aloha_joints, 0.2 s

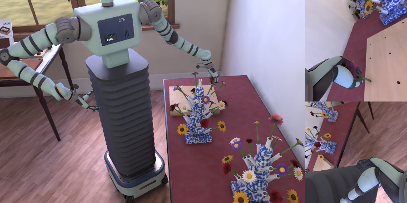R joints -28 75 -30 129 -95 39 -133, 121 -202 1001, -33 92 -22, 54 -1 -84, 81, tips 13 -10 103, 18 89 104, 3 90 105. L joints -20 36 28 51 105 -49 -64, 139 638 801, 0 0 -100, -99 -14 0, 5, tips 13 -29 104, 20 -50 105, 5 -43 104. Torso joints 441. Base. Camera 1235 -427 1781, -71 37 -60, 50 87 -6
[-0.354, 0.622, 0.496, 0.886, 1.826, -0.861, -1.120, 0.06, 0.013, -0.029, 0.104, 0.020, -0.050, 0.105, 0.005, -0.043, 0.104, -0.490, 1.306, -0.519, 2.259, -1.662, 0.674, -2.328, 1.00, 0.013, -0.010, 0.103, 0.018, 0.089, 0.104, 0.003, 0.090, 0.105, 0.441, 0.000, 0.000, 0.000]

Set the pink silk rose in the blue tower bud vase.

[-0.368, 0.625, 0.490, 0.913, 1.819, -0.857, -1.096, 0.00, 0.013, -0.032, 0.103, 0.019, -0.048, 0.105, 0.005, -0.044, 0.104, -0.490, 1.306, -0.519, 2.259, -1.660, 0.674, -2.330, 1.00, 0.013, -0.010, 0.103, 0.018, 0.089, 0.104, 0.003, 0.090, 0.105, 0.441, 0.000, 0.000, 0.000]
